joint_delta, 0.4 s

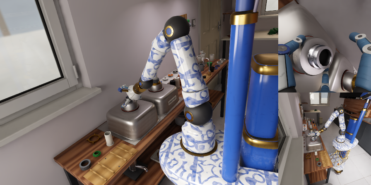R joints 37 10 11 138 6 -20 55, 504 -223 181, 71 -36 -61, -13 -91 38, 111, tips 0 -58 149, 61 35 146, -52 34 147. Torso joints 468. Base. Camera -7 677 688, 39 -82 -42, -92 -36 -14

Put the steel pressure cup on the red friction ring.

R507501505500488500513507t500496500i500500500m494503499 B500500500
